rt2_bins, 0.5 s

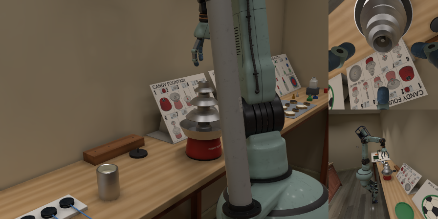R 311 -243 1204, 10 -8 -99, 91 41 6, 80, tips 0 -48 147, 42 24 147, -41 24 147. Base. Camera -421 818 1369, 64 -71 -27, -75 -66 -3

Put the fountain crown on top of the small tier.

0 124 130 142 123 121 128 111 128 128 128 128 128 128 128 128 128 128 128 128
